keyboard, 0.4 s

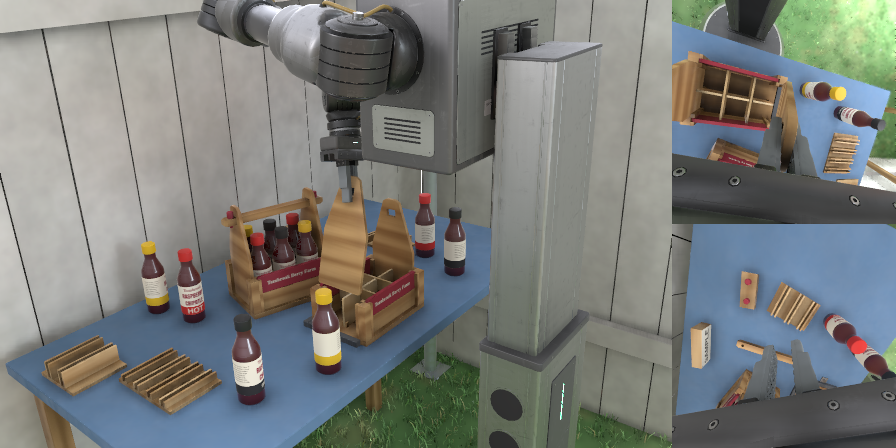R 81 459 1698, 0 100 0, 99 0 -13, 18. L 4 444 1256, 3 93 -36, -63 -26 -73, 8. Base. Camera 741, -2 37 93, 100 5 0

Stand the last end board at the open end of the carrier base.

L> a1 f10 x8
